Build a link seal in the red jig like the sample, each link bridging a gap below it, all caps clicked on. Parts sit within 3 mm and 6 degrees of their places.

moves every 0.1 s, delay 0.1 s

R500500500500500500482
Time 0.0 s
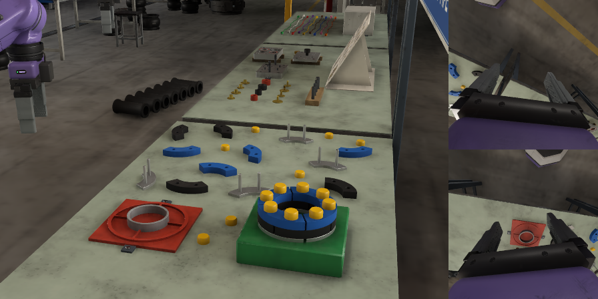C521 R405586519500600500490500600094e350567466 L404572718500600500490500599094e323541716

R501501501500498500500
R503502504500494500500
R506504508500489500500
R509505511500484500500
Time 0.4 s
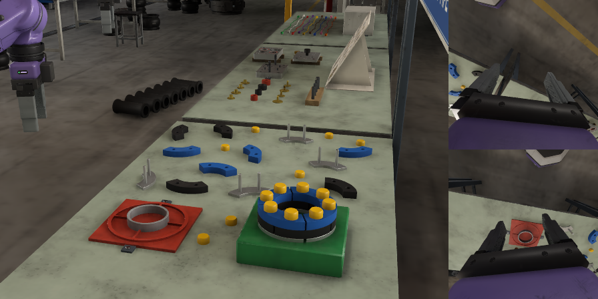C521 R406587520500600500485500599076e351567467 L404572718500600500490500599094e323541716

R512507514500480500500
R513508516500477500500
R514508516500476500500
R513508516500475500500
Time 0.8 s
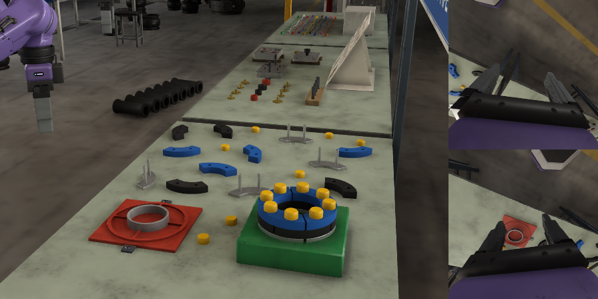C521 R410589525500600500461500592076e356567470 L404572718500600500490500599094e323541716

R514508516500475500500
R513508517500475500500
R514508517500475499500
R514508517500475499500
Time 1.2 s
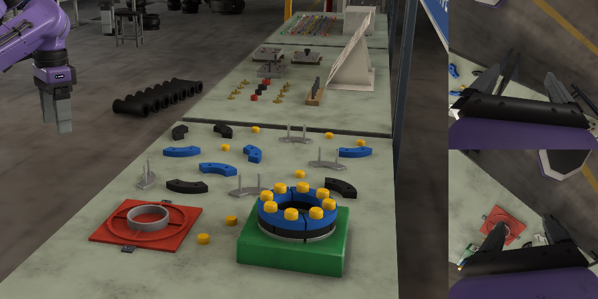C521 R413592530499600500440500580076e360566472 L404572718500600500490500599094e323541716

R514509516500475500500
R514509517500475500500
R514508516501476500500
R514508516501476499500
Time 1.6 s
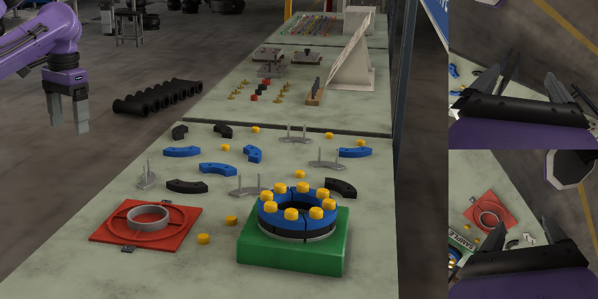C521 R418595536500600499419500559076e365566476 L404572718500600500490500599094e323541716

R513508516501476500500
R513508517500475500500
R513508517500475500500
R514508517500475499500
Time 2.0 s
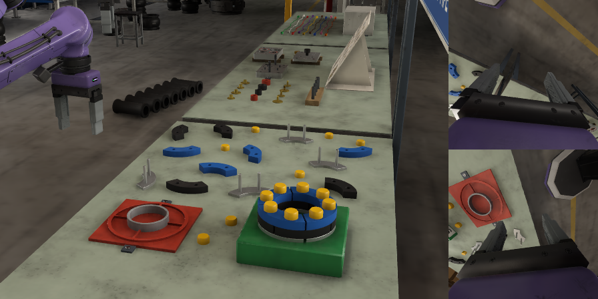C521 R423598542499600500405499531076e370566481 L404572718500600500490500599094e323541716

R514509516500476499500
R514509516500476499500
R513508516500476500500
R514508516500475500500
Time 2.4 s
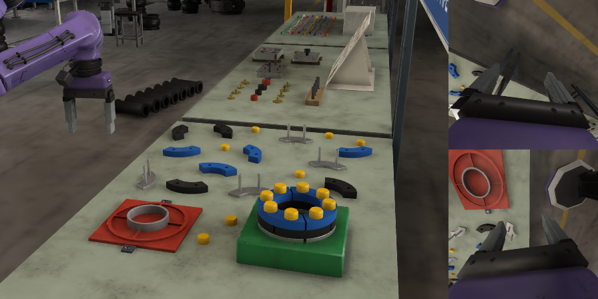C521 R427600547500600500400500507076e373565485 L404572718500600500490500599094e323541716

R514508517500475500500
R514508517500475500500
R513509517500476500500
R514508516500476499500
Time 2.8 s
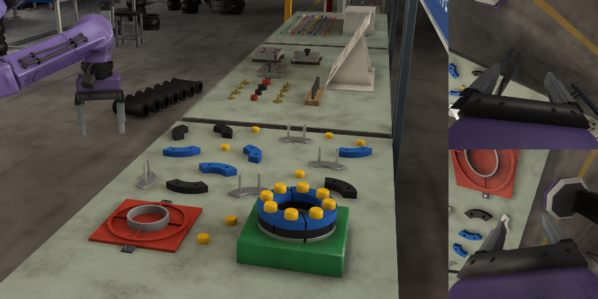C521 R432603553499600500403499475076e378564492 L404572718500600500490500599094e323541716

R513508516500476499500
R514508517501475499500e510503516
R513508517501475500500e509503516
R514509517500475500500e510502519
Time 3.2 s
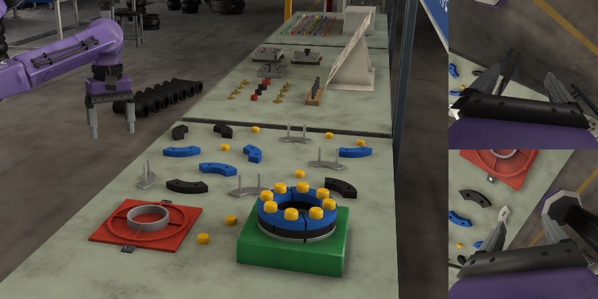C521 R437606558500600500414500449076e381565497 L404572718500600500490500599094e323541716

R514509516500475500500e509500519
R514508516500476500500e509499520
R514509516500476499500e507501517
R513509516500476499500
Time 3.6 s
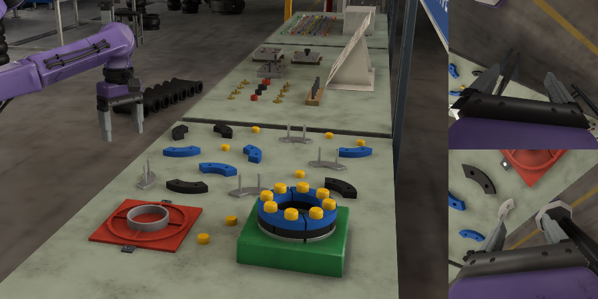C521 R441609564500600500432500427076e384565504 L404572718500600500490500599094e323541716

R513510516500475499500
R513511516500475500500
R513512515500475500500
R512512515500476500500
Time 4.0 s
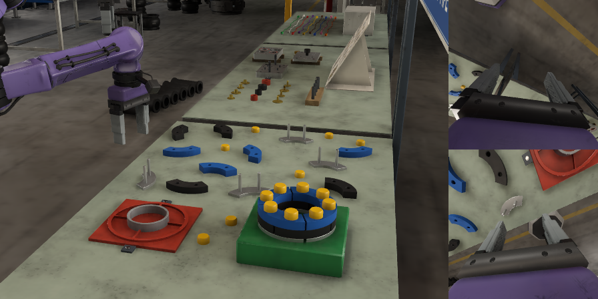C521 R446613569500600500456500410076e386565510 L404572718500600500490500599094e323541716

R511513514500476500500
R511514513501476500500
R510518512501478499500
R510523512500482499500
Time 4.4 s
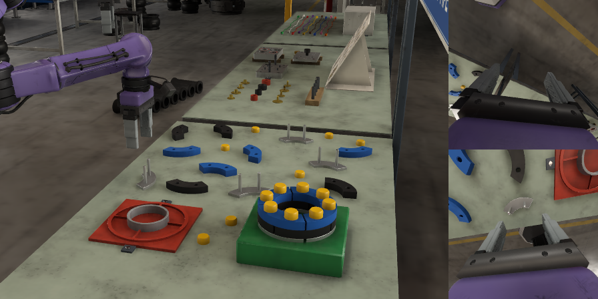C521 R449617573499600500478500402076e388566515 L404572718500600500490500599094e323541716

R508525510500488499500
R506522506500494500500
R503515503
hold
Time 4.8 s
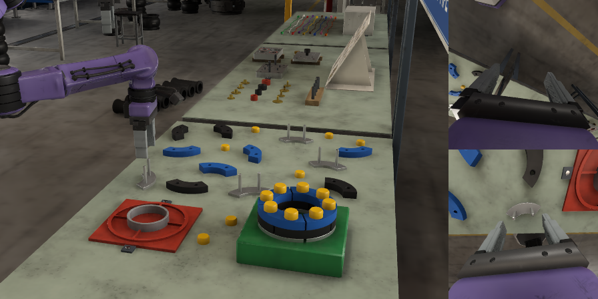C521 R452624576500600500492500400076e389569520 L404572718500600500490500599094e323541716

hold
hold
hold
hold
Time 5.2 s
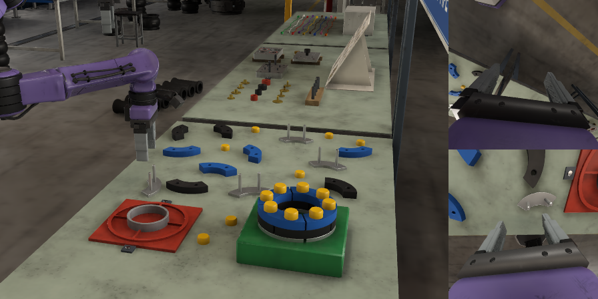C521 R452625576500600500492500400076e389570520 L404572718500600500490500599094e323541716

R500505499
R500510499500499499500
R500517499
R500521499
